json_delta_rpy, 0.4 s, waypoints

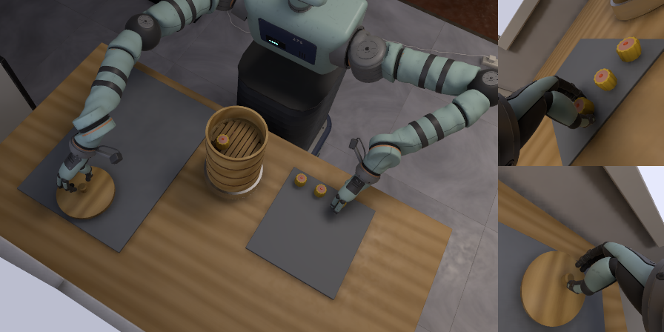R 800 -243 889, 0 1 -100, 93 -37 0, 28, tips 12 19 104, 18 60 106, 4 59 105. L 460 352 823, 0 0 -100, -98 18 0, 30, tips 13 -19 104, 18 -61 105, 3 -61 105. Base. Camera 1006 289 1916, -41 -17 -89, -50 86 7

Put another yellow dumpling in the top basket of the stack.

{"right": {"position": {"x": 0.1, "y": -0.1, "z": 0.1}, "rotation": {"roll": 0.1, "pitch": 0.0, "yaw": 0.0}, "thumb": {"thumb_x": 0.0, "thumb_y": 0.1, "thumb_z": 0.0}, "middle": {"middle_x": 0.0, "middle_y": 0.2, "middle_z": 0.1}}, "left": {"position": {"x": 0.4, "y": -3.0, "z": 23.7}, "grip": 0.12, "thumb": {"thumb_x": 1.0, "thumb_y": -12.0, "thumb_z": -3.0}, "index": {"index_x": 0.0, "index_y": 8.0, "index_z": -2.0}, "middle": {"middle_x": 0.0, "middle_y": 4.0, "middle_z": -1.0}}, "base": {"forward": 0.2, "left": -0.1, "turn_left": 0.0}}
